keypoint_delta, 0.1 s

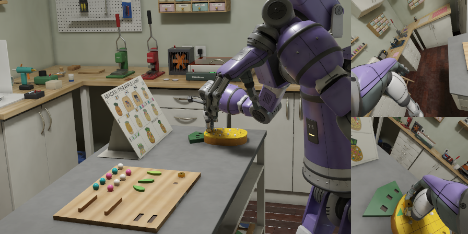R 122 657 2217, 0 100 0, 17 0 99, 15, tips 14 32 123, 24 63 125, 5 62 124, -10 40 59. L 117 288 1125, 0 100 -1, 93 0 37, 96, tips 15 12 123, 21 -106 124, 4 -106 125, -13 -107 122. Base. Camera 1569, -1 26 97, 100 4 0

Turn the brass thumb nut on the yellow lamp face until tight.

R500500501495500517506500481t504523492i497487495m501489495r500500498 L500500500 B500500500
